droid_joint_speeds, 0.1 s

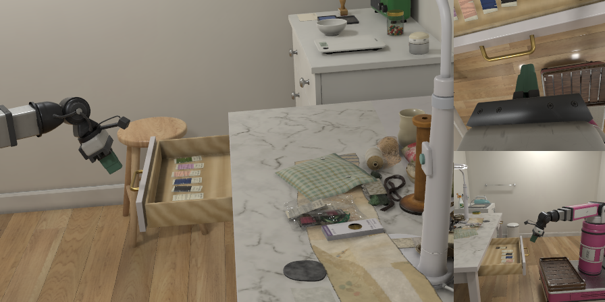R joints -29 89 41 44 -14 -66 32, 570 300 94, 44 0 -90, -1 -100 0, 0. Camera 908 -1553 856, -2 93 -37, 100 -1 -8

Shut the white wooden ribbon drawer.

[-0.18, -0.33, -0.010, -0.011, -0.41, 0.57, 0.41, 1.00]
